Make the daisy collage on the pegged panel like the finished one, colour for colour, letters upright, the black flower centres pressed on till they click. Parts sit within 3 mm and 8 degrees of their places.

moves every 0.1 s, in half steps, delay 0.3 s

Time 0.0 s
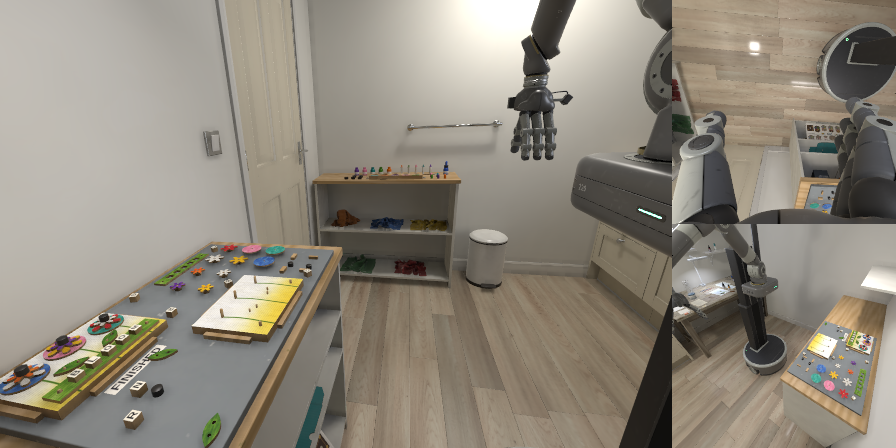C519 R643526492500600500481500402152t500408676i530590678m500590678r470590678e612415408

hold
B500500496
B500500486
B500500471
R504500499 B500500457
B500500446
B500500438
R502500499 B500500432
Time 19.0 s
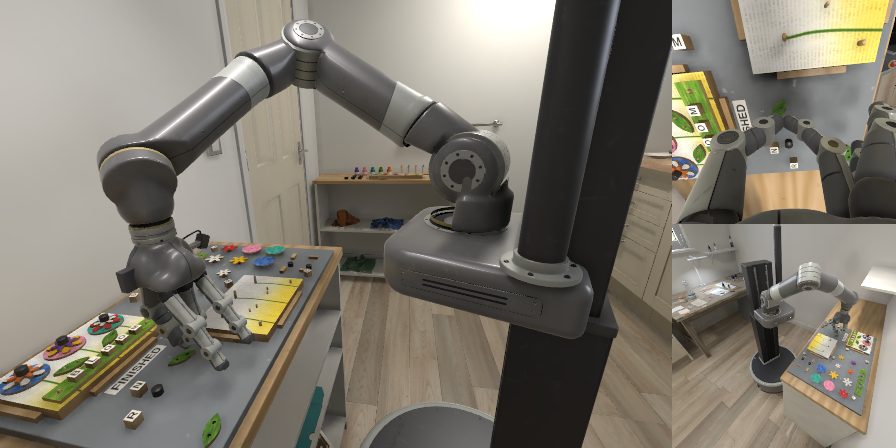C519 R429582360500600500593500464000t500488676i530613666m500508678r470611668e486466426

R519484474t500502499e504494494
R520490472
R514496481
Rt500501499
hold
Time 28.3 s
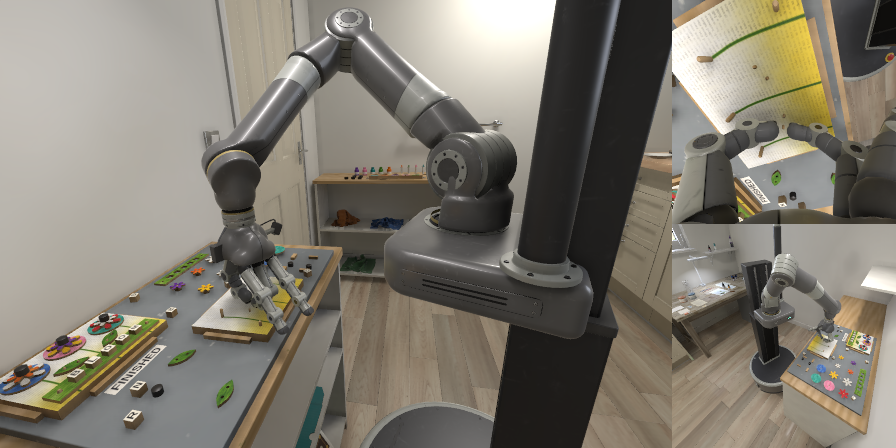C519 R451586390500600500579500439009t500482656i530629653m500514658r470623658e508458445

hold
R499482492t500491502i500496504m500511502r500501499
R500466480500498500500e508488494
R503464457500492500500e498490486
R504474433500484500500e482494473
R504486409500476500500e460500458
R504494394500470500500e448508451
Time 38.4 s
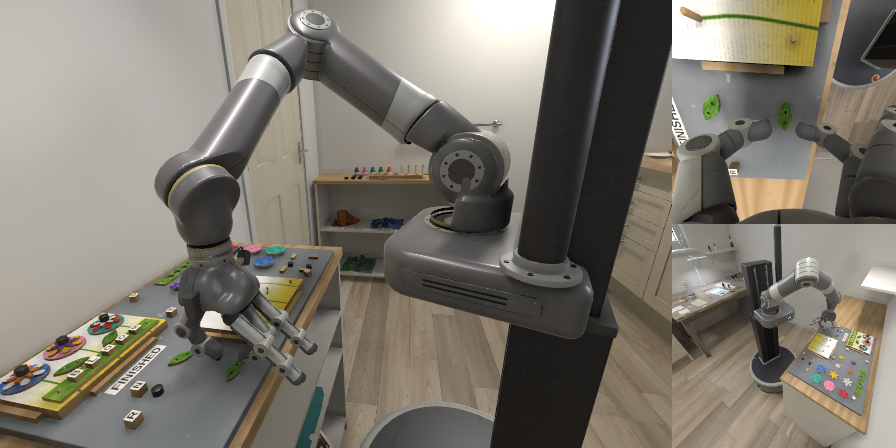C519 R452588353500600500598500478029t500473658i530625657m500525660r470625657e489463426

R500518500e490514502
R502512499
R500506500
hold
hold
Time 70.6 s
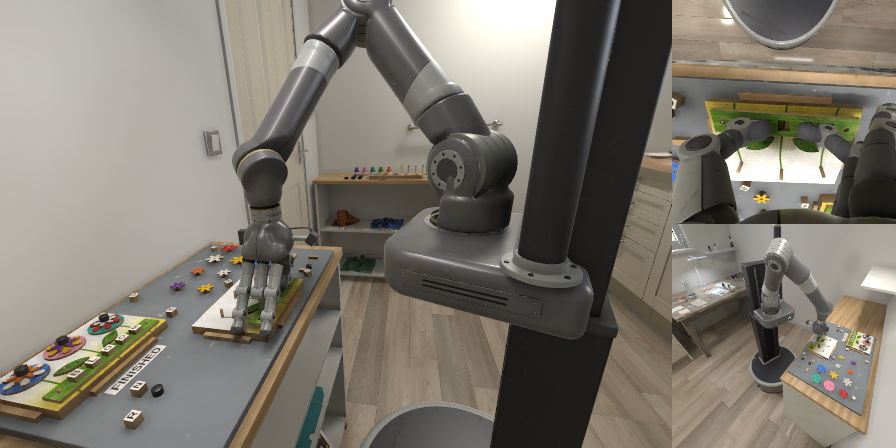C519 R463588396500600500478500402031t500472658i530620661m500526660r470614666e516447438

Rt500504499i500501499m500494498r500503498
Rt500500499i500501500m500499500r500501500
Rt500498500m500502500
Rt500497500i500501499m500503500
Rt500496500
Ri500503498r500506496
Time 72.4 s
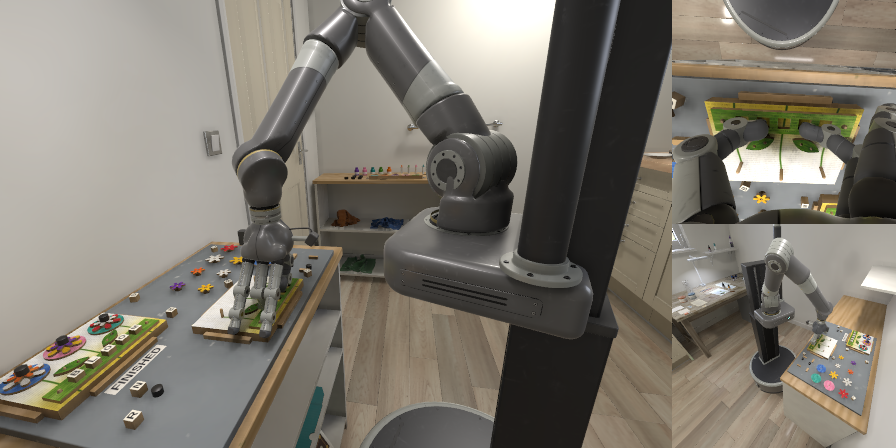C519 R462587396500600500478500402038t500468658i530620661m500529660r470622659e517446437

R500454500
R500478500
hold
hold
hold
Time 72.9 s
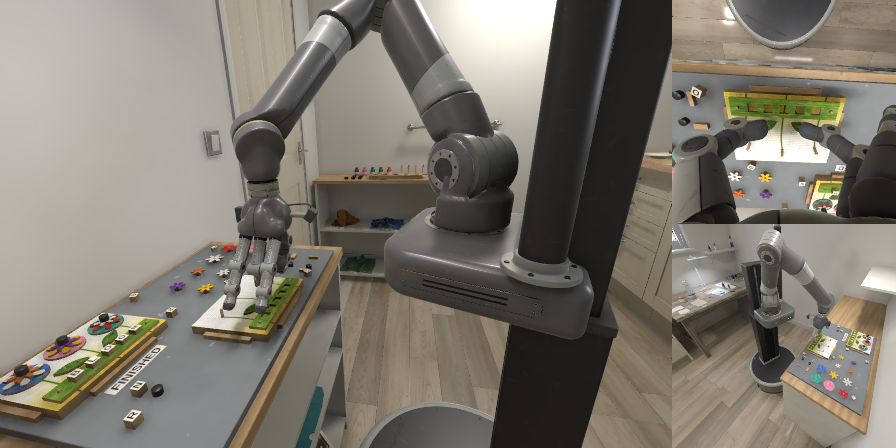C519 R463574396500600500478500402038t500468658i530625657m500529660r470624657e526440435

Rt500498503m500503502
Rt500487512m500515512
Rt500466520m500537519
Rt500448515m500546515
Rt500455506m500538505
Rm500525499
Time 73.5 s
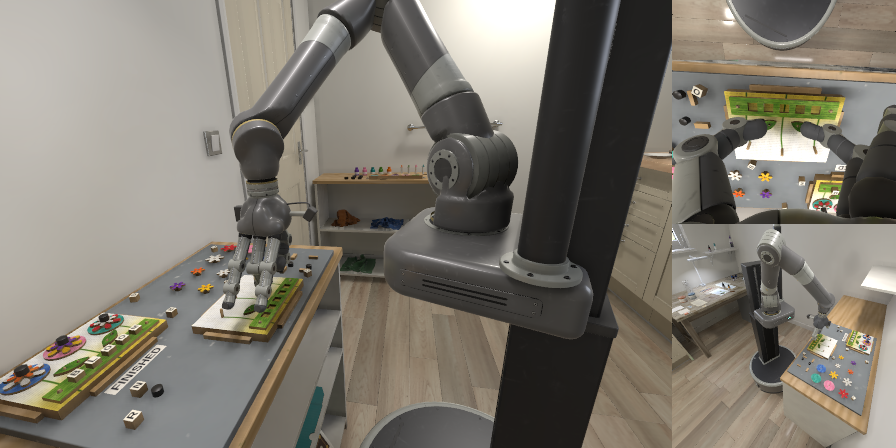C519 R463574396500600500478500402047t500464662i530625657m500534665r470625657e526440435

Rt500487497
hold
hold
R493498518500504500500t500508500m500492500e504504514
R483498542500510500500t500512500m500488500
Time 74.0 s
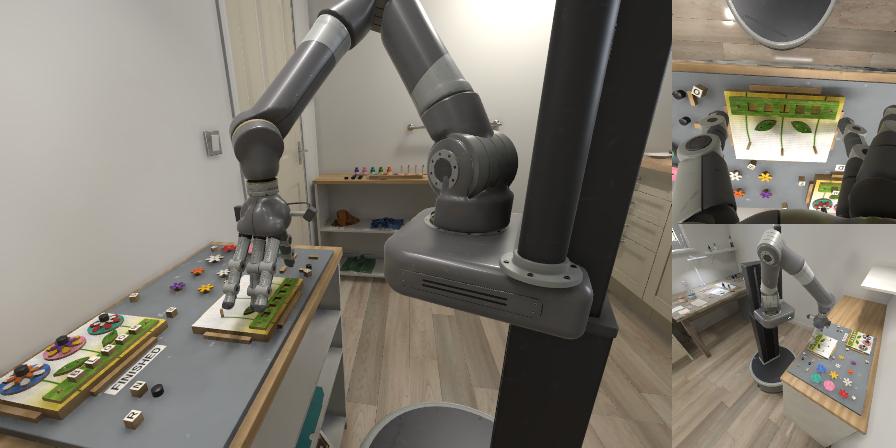C519 R463574396500600500478500402152t500410677i530625657m500590679r470625657e526440435

R476500565498520501500t500511499m500490499
R470500581498532501500t500509499m500491499
R464498598498542501500t500508499m500490499
R459500611500550500500t500507500m500489500
R456500615501554502500t500506500m500488500
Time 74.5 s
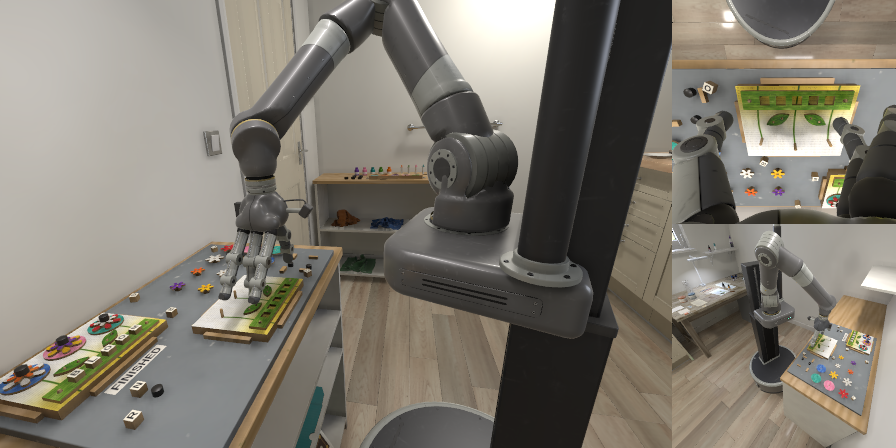C519 R459574405500600500470500405137t500419676i530625657m500579679r470625657e528442438

R457500612501554502500t500507500m500488500e498524531
R462504604501548502500t500507500m500488500
R466510593501538502500t500508500m500488500
R474520570501526502500t500508500m500488500
R479530548501516502500t500509500m500495500
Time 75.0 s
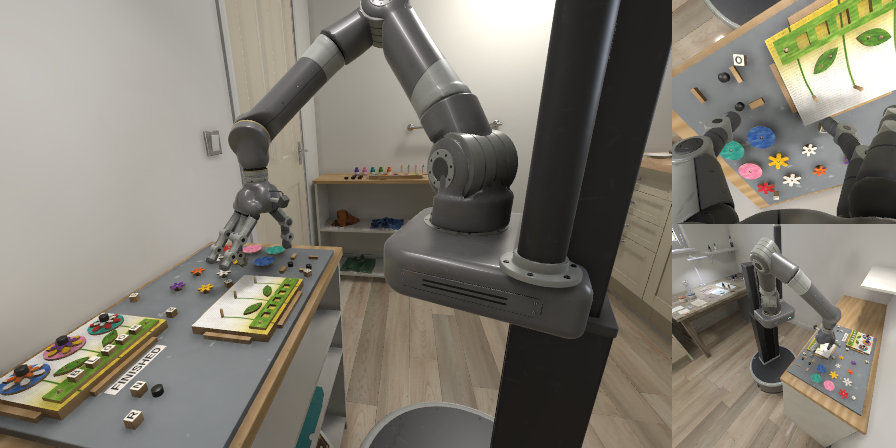C519 R449574434499600499430498428110t500429676i530625657m500562678r470625657e529447446

R490534526501508502500t500509500m500495500
R496528511t500510500
R500514500t500510500
Rt500509500
R500500500t500501500i500499501m500494500r500499501
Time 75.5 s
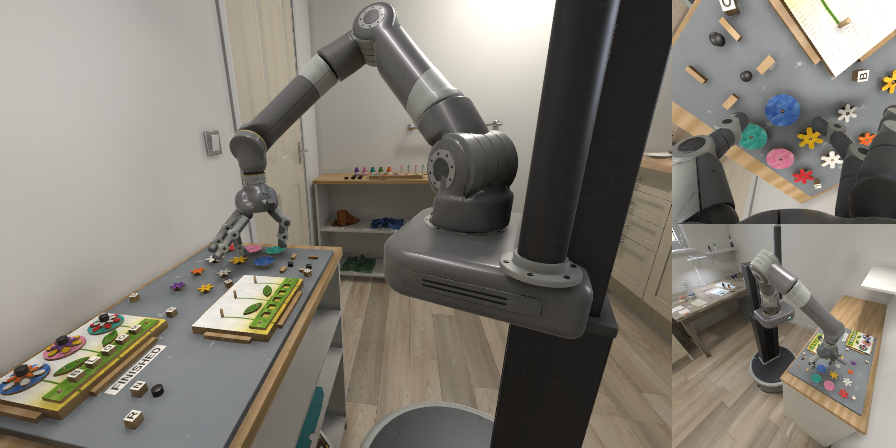C519 R443580452498600498415497447085t500440676i530625657m500548678r470625657e525454453

Rt500502500i500499500m500499500r500501500
Rt500503500i500499501m500496500r500499501
Ri500501499m500502500r500499500
Rr500500499
Rr500504496
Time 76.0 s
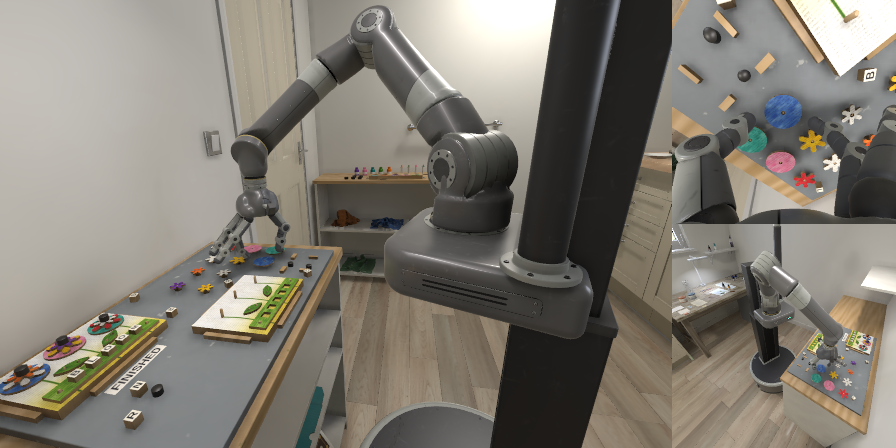C519 R443582452498600499415497447071t500449676i530624658m500543678r470625657e524455453

Rr500503497
hold
R500502500
R501510497r500503497
R503520497r500503497
R503524497r500506495
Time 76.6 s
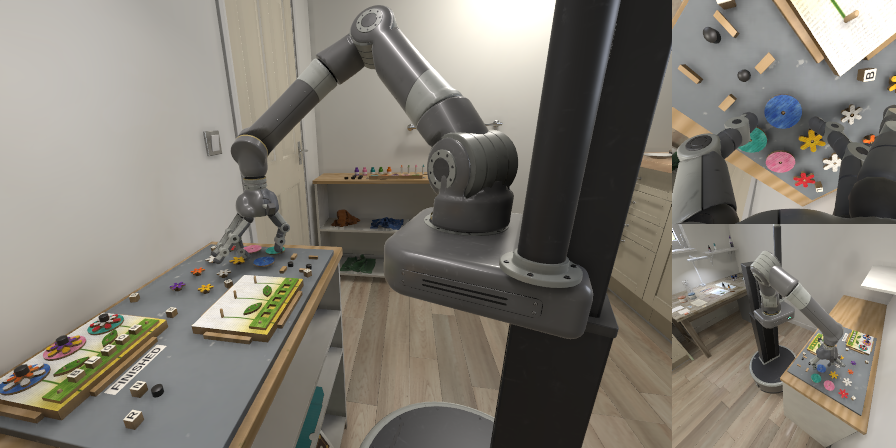C519 R443582452497600499416497447070t500452676i530625657m500545678r470619662e524455453

R502524499
R500518500r500505496
R500512500r500503497
R500506500
hold
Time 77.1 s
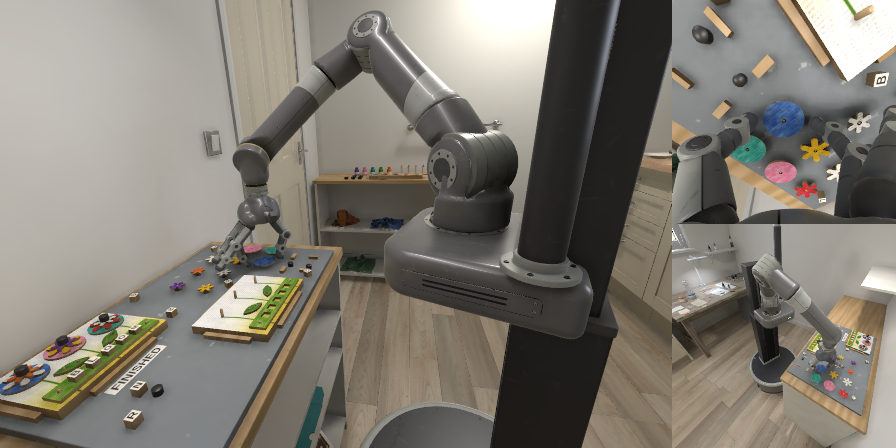C519 R443588452498600499416497446070t500452676i530625657m500545678r470623658e522458455

hold
R500502500500500500500t500509500m500492500
Rt500502500i500499501m500498500
Rt500504499i500495504m500495499r500495504
Rt500504499i500493506m500495499r500493506
Ri500492506r500492506
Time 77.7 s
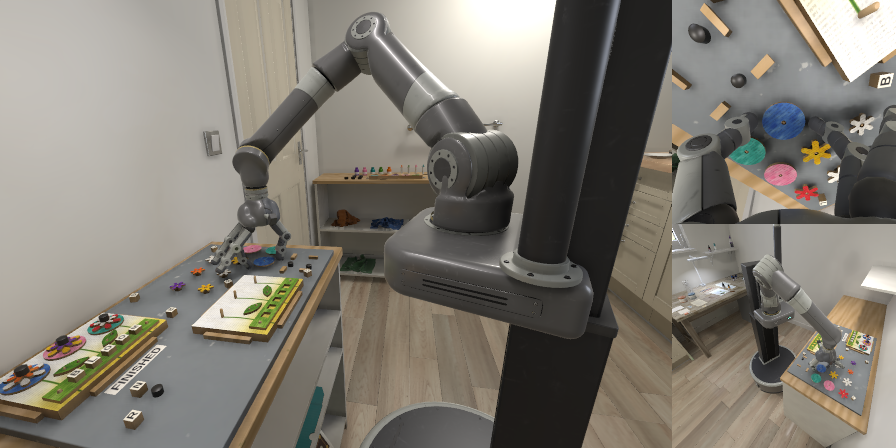C519 R443589452498600499416498446068t500453676i530625657m500544678r470625657e521458455

Rt500504500i500492506r500493506
Rt500504500i500493505m500497500r500493505
hold
Rt500503500i500497502m500497500
Rt500503500r500499501
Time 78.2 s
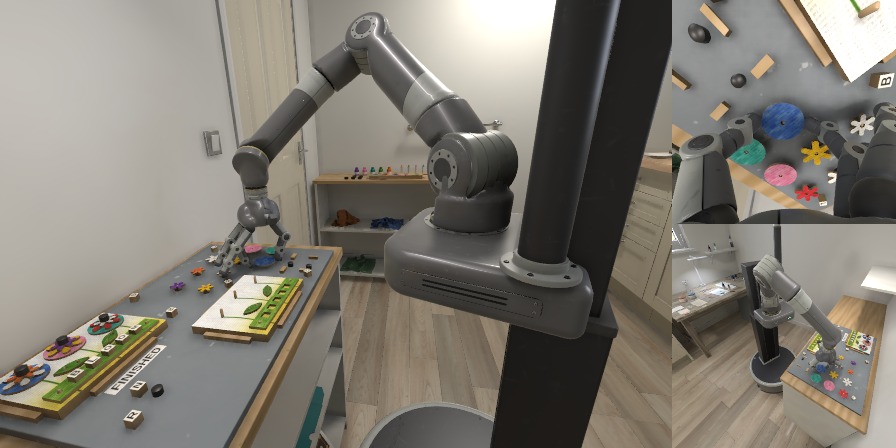C519 R443589452498600499416498446057t500457675i530615665m500537677r470616664e521458455

Rm500497500
Rt500504500r500499501
Rm500496500
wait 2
R500488500
R499470498
R499450494
R499440483e521472484
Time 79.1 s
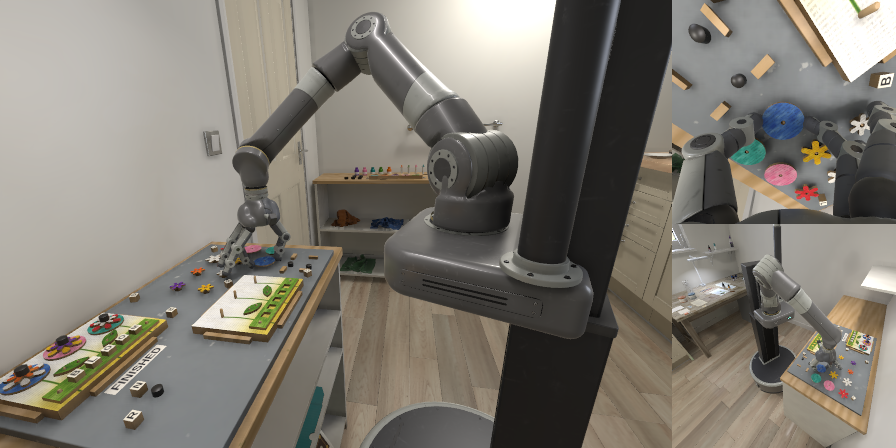C519 R443589452498600499416498446055t500459676i530611667m500537678r470611668e521458455

R497448449500496500500
R493464414500492500500
R491482388499488498500
R491494384499486498500
R493500383500484500500e469494468
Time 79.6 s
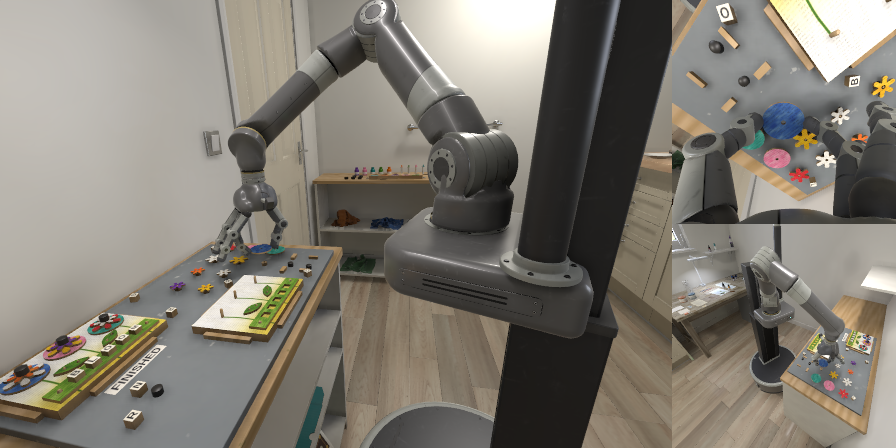C519 R443577447497600499416497446055t500459676i530611667m500537678r470611668e525451450

R492500381500484500500e467498469
R490500382500484500500e462500468
R493500388498486501500
R495502398498488501500
R493506409498490501500
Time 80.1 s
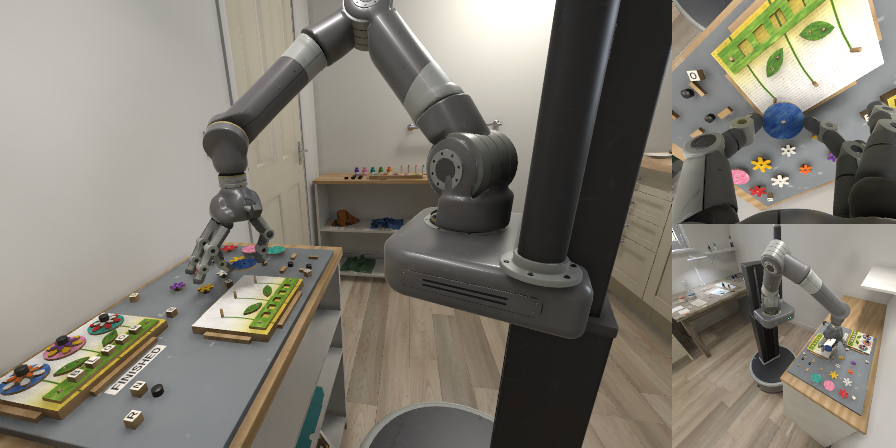C519 R440574415498600499424498435055t500459676i530611667m500537678r470611668e518448440

R494516426500492500500
R497522447
R498524470497498499500
R499522487
R500514496
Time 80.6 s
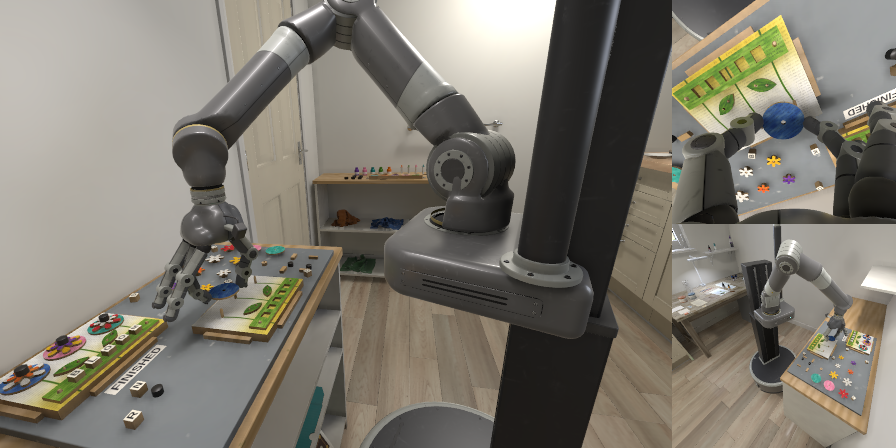C519 R437577387498600499432498427055t500459676i530611667m500537678r470611668e505449430

hold
hold
hold
hold
hold
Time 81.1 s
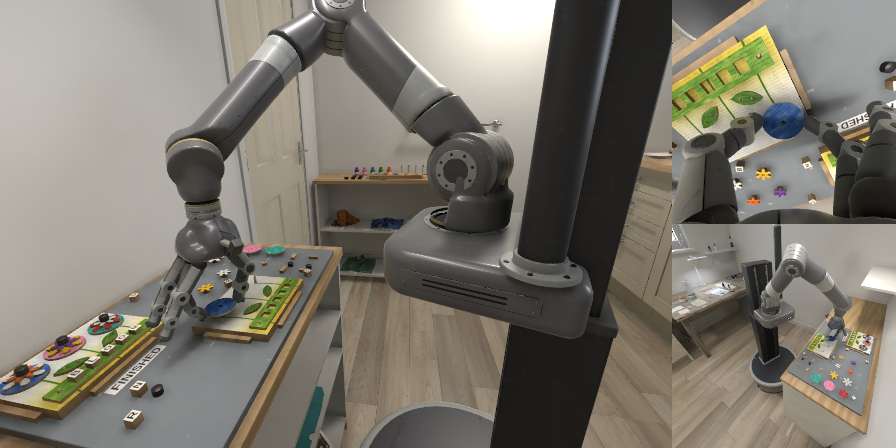C519 R437581384499600498432498426055t500459676i530611667m500537678r470611668e502451430

Rm500495499
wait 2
R498502501
R496502502
R498504501
R501504502
R500506500
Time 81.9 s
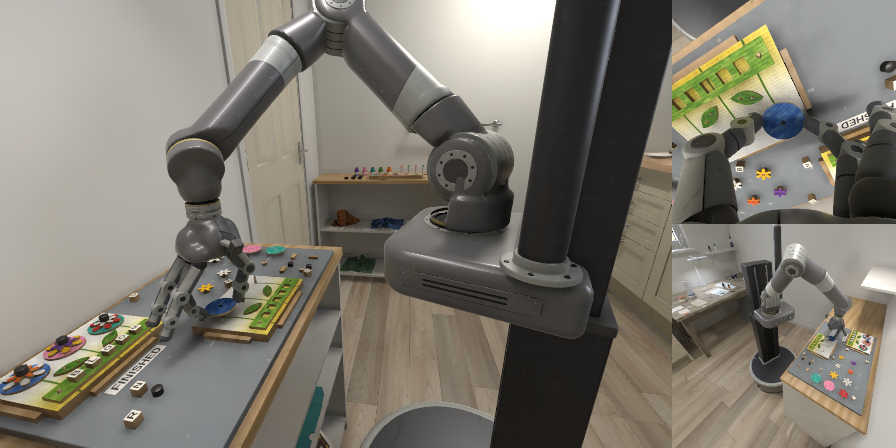C519 R437581384499600498432498427054t500459676i530611667m500537678r470611668e502451430

R500508500
R500508500
R500508500
R500510500
R500510500
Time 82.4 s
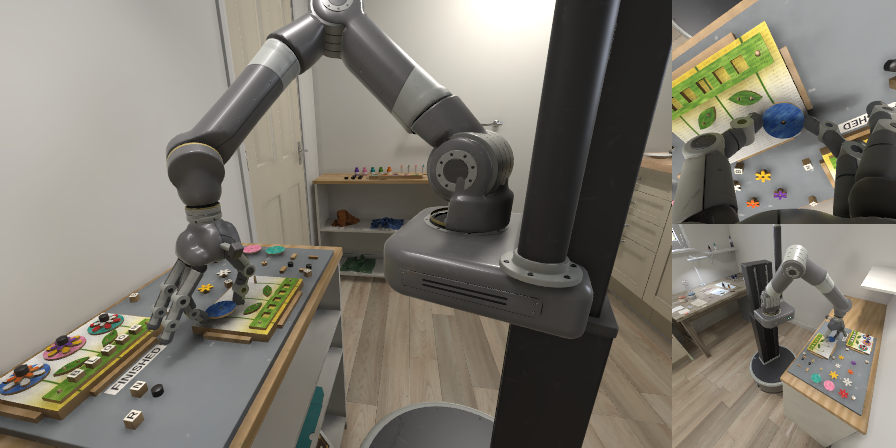C519 R437583384499600498432498427054t500459676i530611667m500537678r470611668e501452430

hold
hold
hold
hold
Rt500501500m500497500
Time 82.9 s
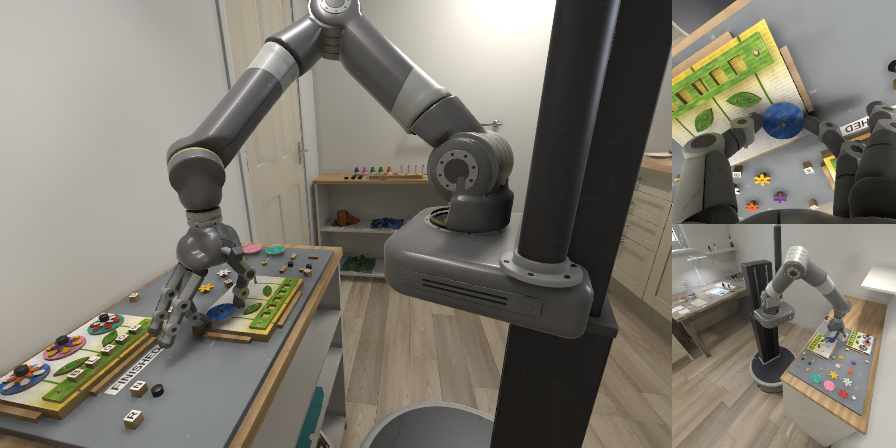C519 R437584384499600498432498426054t500459676i530611667m500537678r470611668e500453430

Rt500501500m500499500
Rt500498500m500502500
Rt500497500m500503500
Rt500495500m500504500
Rt500492500i500504497m500507500r500504497
Rt500492500i500508494r500509493
Rt500493500i500510493r500511492
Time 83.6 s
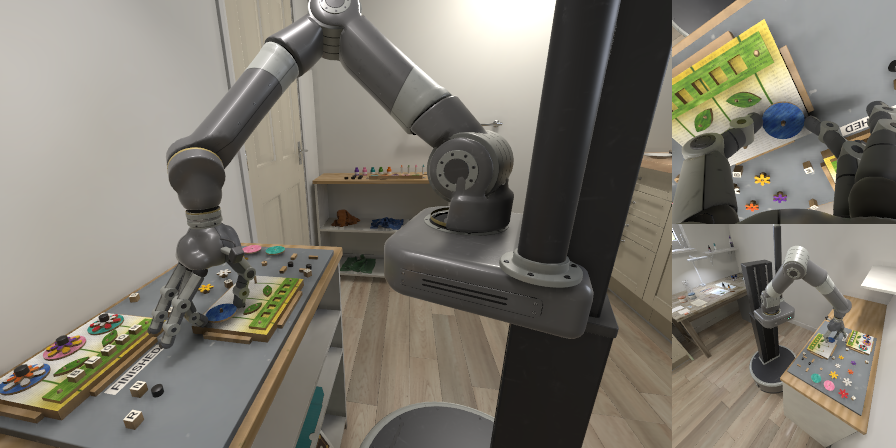C519 R437584384499600498432498426057t500458676i530611667m500539678r470611668e500453430

Rt500494500i500508494r500509493
Ri500505496r500505495
Ri500503497r500503498
Rt500499500
hold
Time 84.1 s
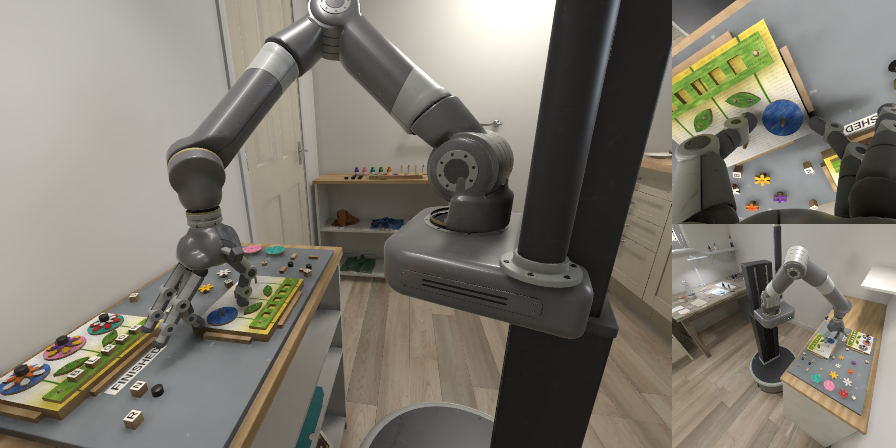C519 R437584384499600498432498426072t500450676i530621660m500545678r470622660e500453430

hold
R501490502t500501501
R500470504
R498456520501508502500t500503500e530480509
R494454551501522502500t500503500
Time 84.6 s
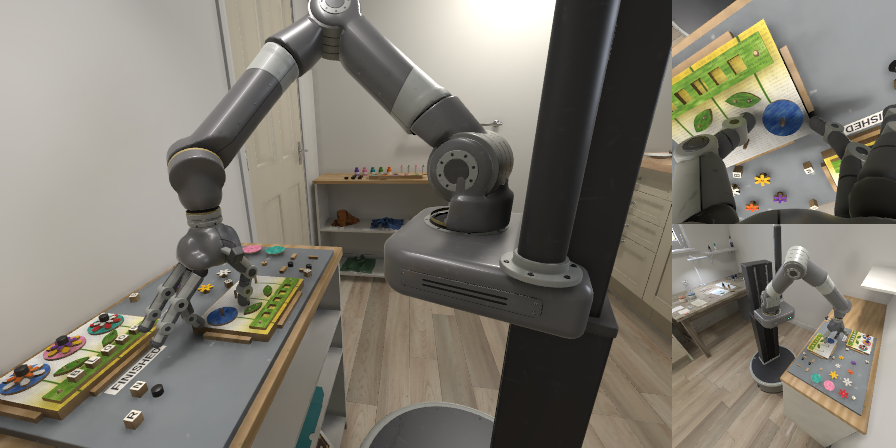C519 R437584384499600498432498426074t500449676i530624657m500545678r470624657e500453430

R490468583500538500500
R487484606499554498500
R485496617499566498500
R485498622502572499500
R485500622502578499500
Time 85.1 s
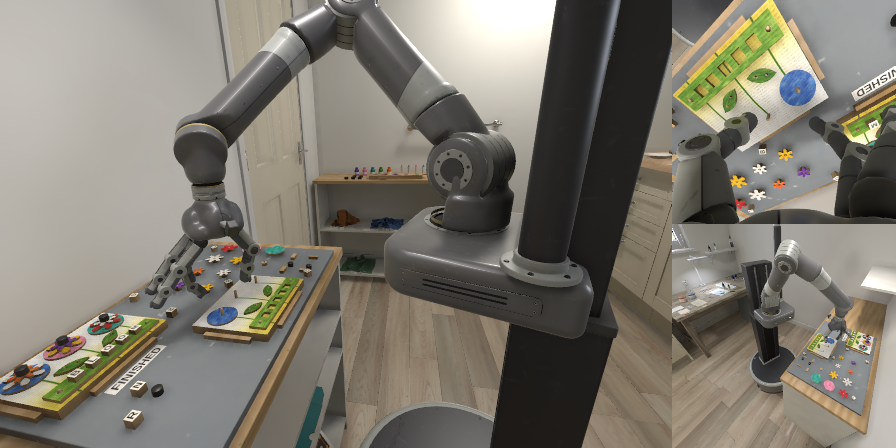C519 R435575398498600499418498443071t500451676i530624657m500545678r470624657e509448432

R485500622501582497500e508510523
R485500622501582497500e504514524
R485500622502580499500e501516522
R486500619500578500500
R486500619500574500500
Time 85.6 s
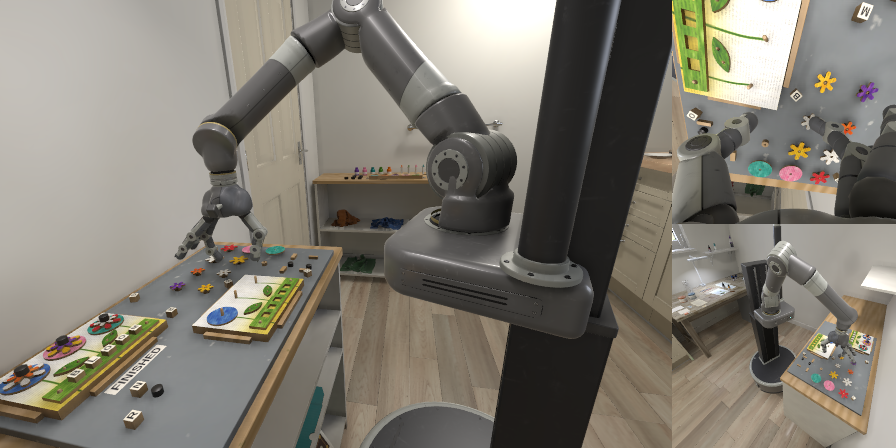C519 R432574431499600500401499513071t500452676i530624657m500545678r470624657e513449438

R486502615502566499500
R487508601502554499500
R489518581501538502500
R493530560501526502500
R497534538502514499500
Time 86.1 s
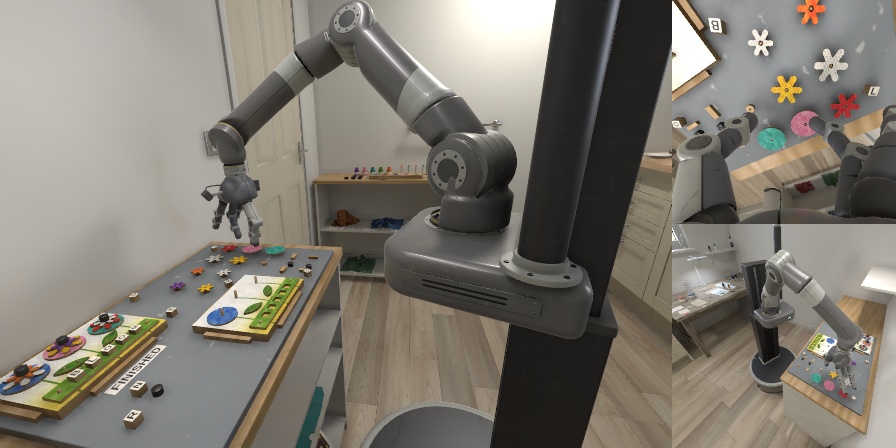C519 R428575466501600500436501577071t500452676i530624657m500545678r470624657e511457446

R496530517
R499520503503500501500
hold
R500500500
hold
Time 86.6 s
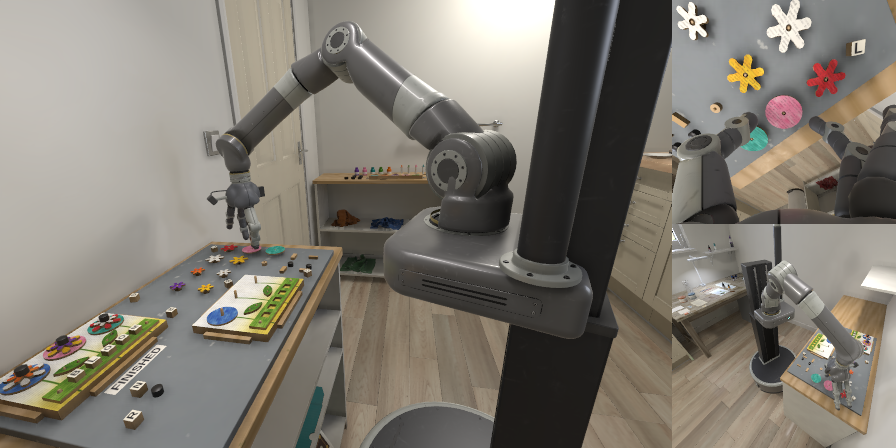C519 R427582476501600500447501584071t500452676i530624657m500545678r470624657e508463450

hold
hold
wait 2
R500510500
R502520499498500501500
R502524499e499514513
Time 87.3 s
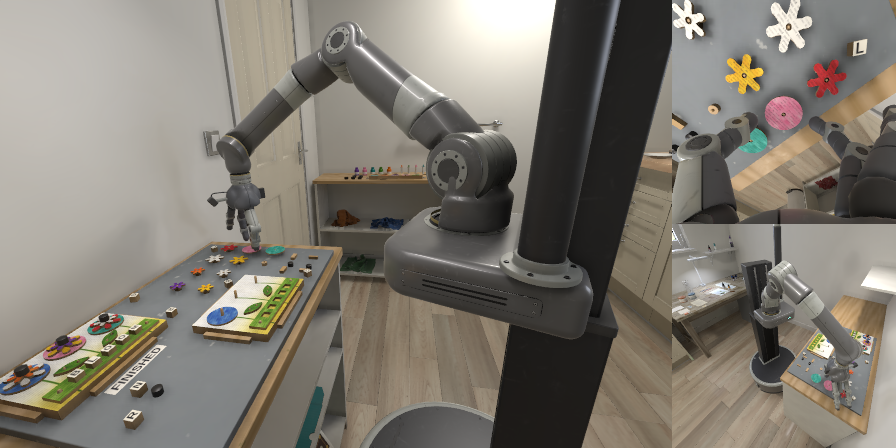C519 R428583476501600500446500584071t500452676i530624657m500545678r470624657e508463450

R500522500e498512512
R499520498e496510506
R499514498
R500506500
hold
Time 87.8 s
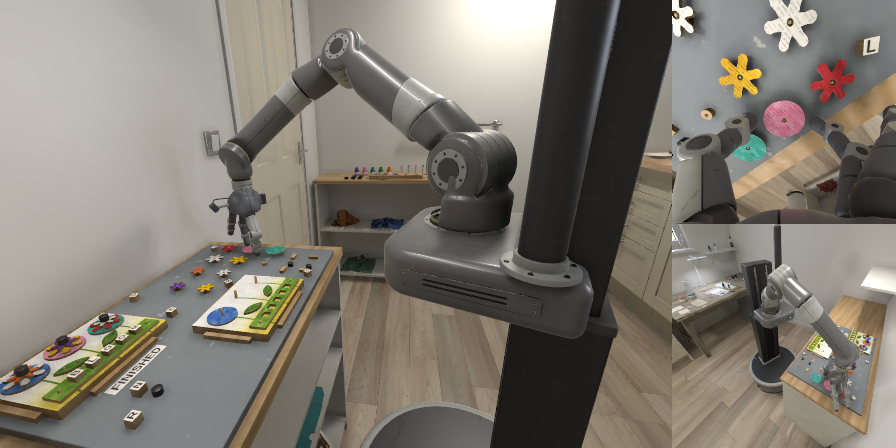C519 R428589476500600500446501584071t500452676i530624657m500545678r470624657e507466452

R500502500500500500500
Rm500501500
Rt500504500m500496500
Rt500512500m500490500
Rt500503499i500498502m500495499r500498502
Rt500503499i500495505m500495499r500494505
Rt500503499i500493506m500495499r500493506
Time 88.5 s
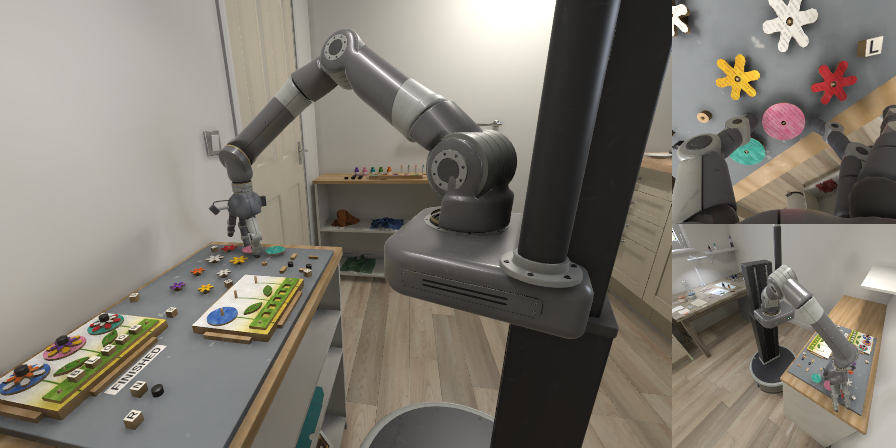C519 R427589476500600500446500584068t500453676i530624657m500544678r470624657e507466452

Rt500504500i500493506r500492506
Ri500496503r500493505
Ri500496503m500497500r500494504
R500502500r500496503
R500500500i500497502m500496500
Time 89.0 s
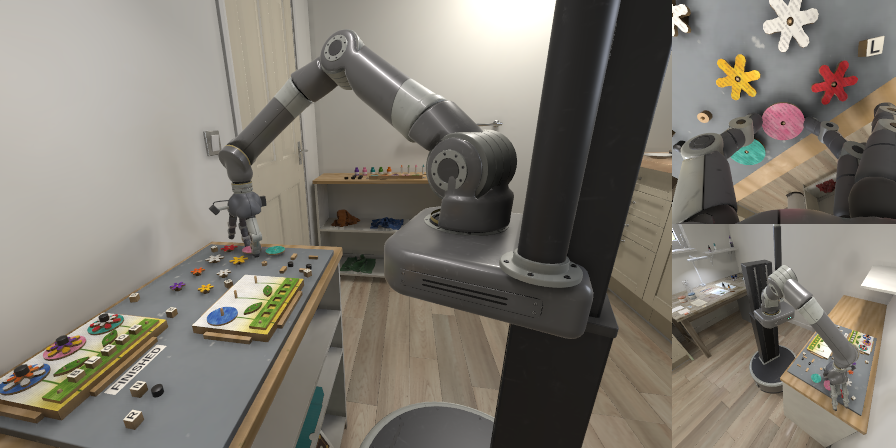C519 R427589476500600500446500584055t500458676i530617663m500537677r470616664e507466452

R500486500
R501468497
R502446490t500503500i500498501
R504436474
R511448439
R514468402
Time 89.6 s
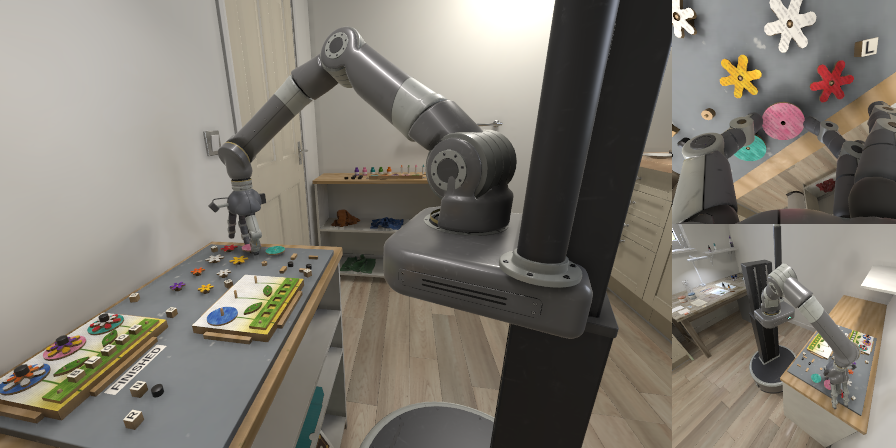C519 R428586475500600500446500584055t500459676i530613667m500537678r470611668e508464451

R518486381e512458458
R521496378
R522500379
R519500377
R518500375
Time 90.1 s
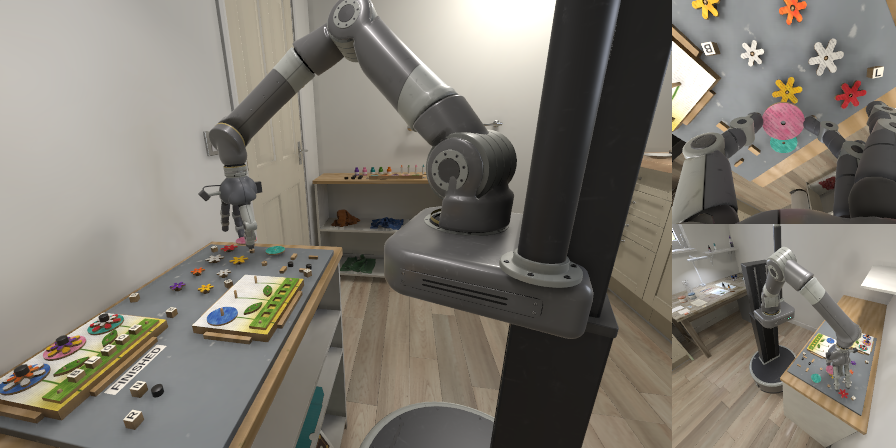C519 R430575456500600500446499584055t500459676i530611667m500537678r470611668e512452441

R519500378
R520502389
R516506401e494490470
R512514421
R510522441
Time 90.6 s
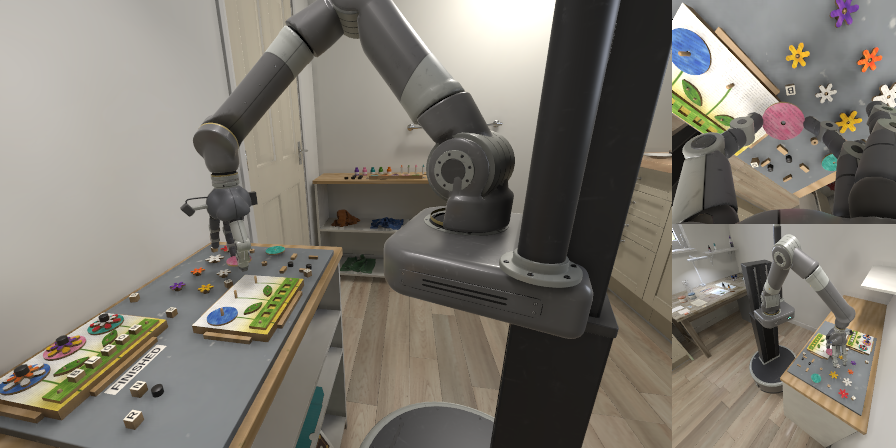C519 R436575419500600501446499584055t500459676i530611667m500537678r470611668e512442425

R506526465
R504524483
R502514495
hold
hold
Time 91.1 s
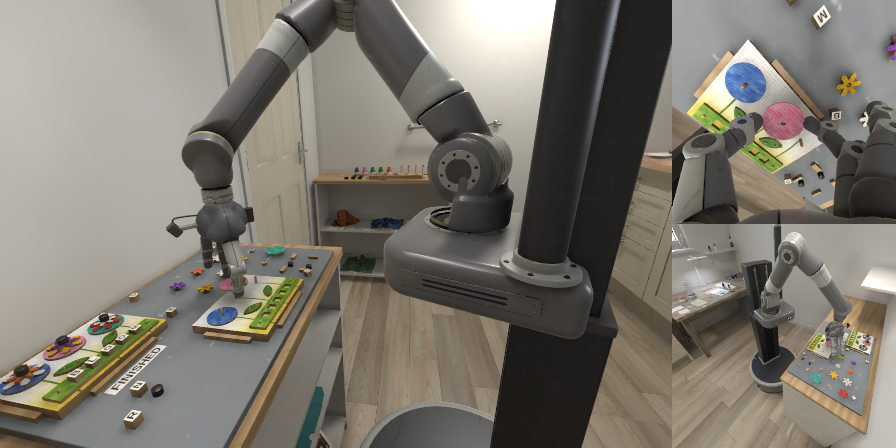C519 R438579402500600500447500584055t500459676i530611667m500537678r470611668e508443421

hold
hold
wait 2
R500502504
R499504507
R498504505
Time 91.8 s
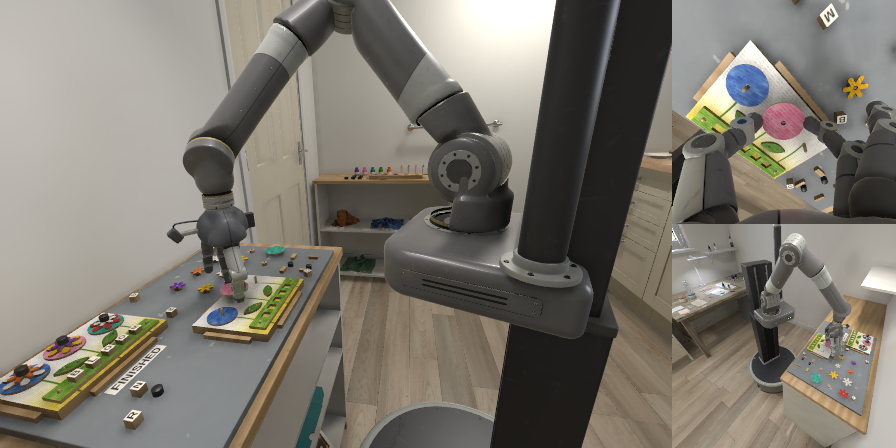C519 R438581401500600500446500584055t500459676i530611667m500537678r470611668e507444421

R500504500
R502506499
R500508500
R500510500
R500510500
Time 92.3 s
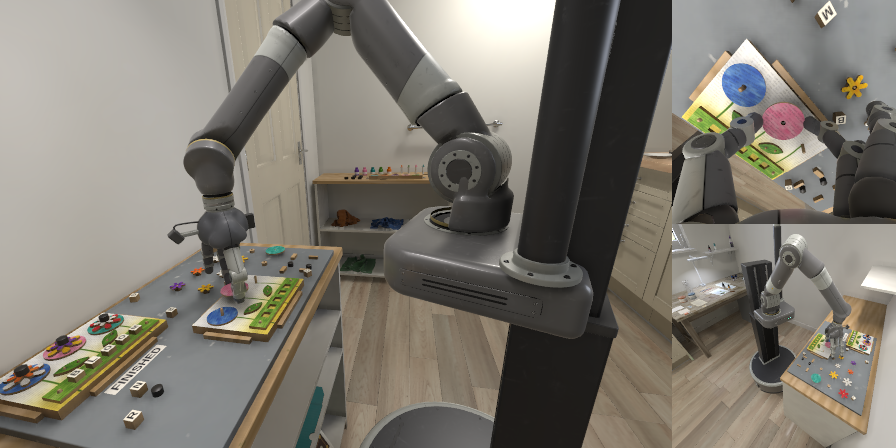C519 R438582402500600500446500584055t500459676i530611667m500537678r470611668e507444421

R500508500
R500506500
R500504500
hold
hold
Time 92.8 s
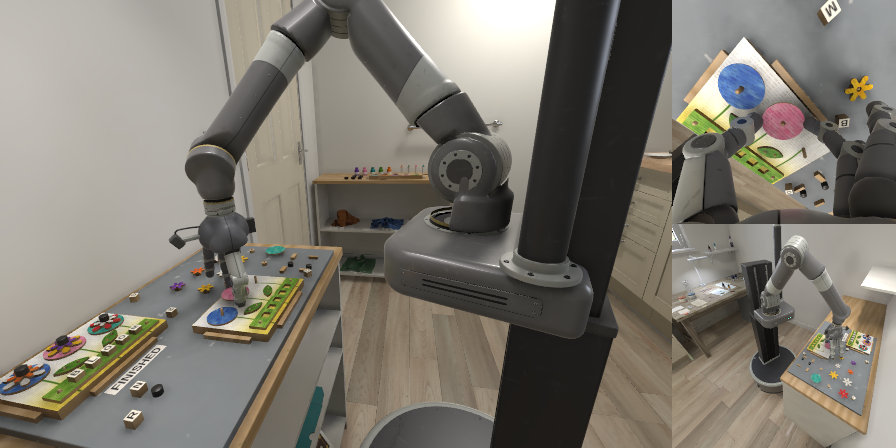C519 R438584402500600500446500584055t500459676i530611667m500537678r470611668e505445422

Rt500502500m500498500
Rt500501500m500500501
Rt500498500m500502500
Rt500497500m500503500
Rt500496500m500505500
Rt500493500i500504497m500508500r500504497
Rt500493500i500509494m500509500r500509494
Rt500493499i500510492m500508500r500510492
Rt500495500i500508494m500507501r500508493
Rt500499500i500504497r500505495
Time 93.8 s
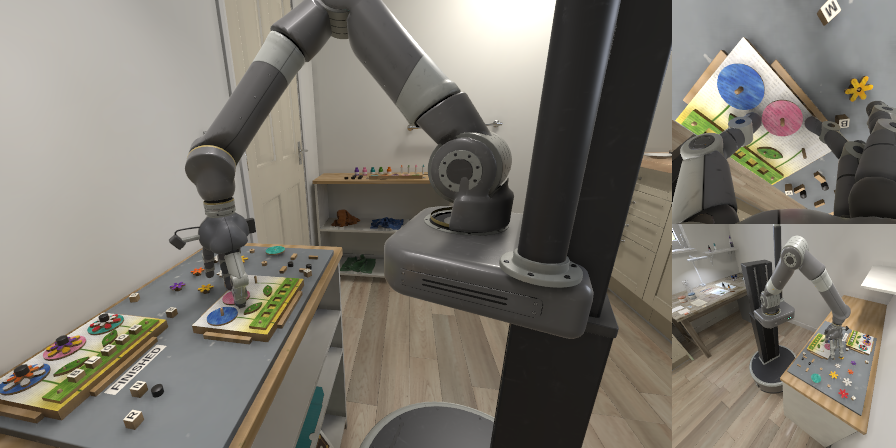C519 R438585402500600500446500584062t500456676i530612667m500540678r470612667e505445422

Rt500502500i500505496r500504497
hold
hold
Ri500501499
R501492502t500501500i500502498m500503500
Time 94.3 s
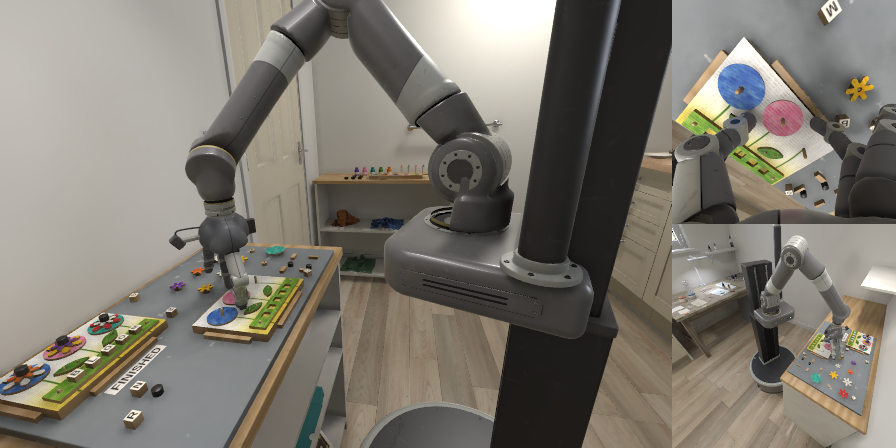C519 R438584402500600500446500584074t500450676i530623659m500547678r470624657e505445421

R500474504m500502500
R501460517m500498500
R505456541500504500500m500497500
R509466570500508500500i500503497m500497500
R510482594499510498500e532496534
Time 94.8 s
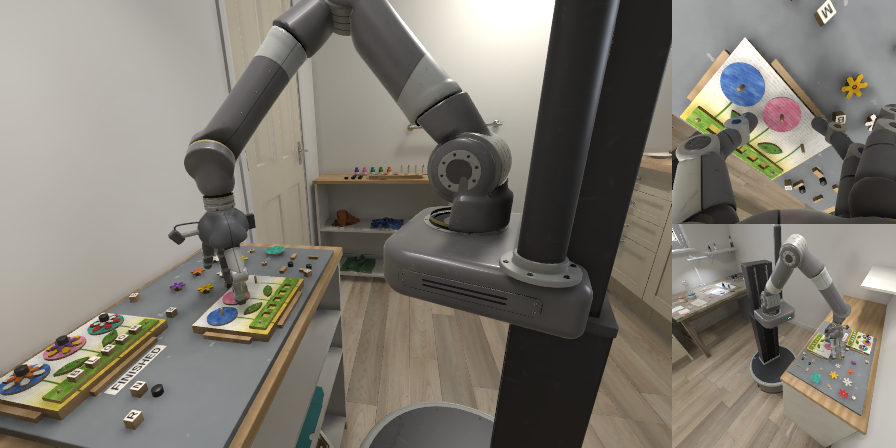C519 R438580404500600500446500584074t500452676i530623659m500549678r470625657e508443421

R511494606499510498500e526504541
R512498613500512500500e522506541
R512498613500514500500
R514500612500516500500
R512502613502516499500
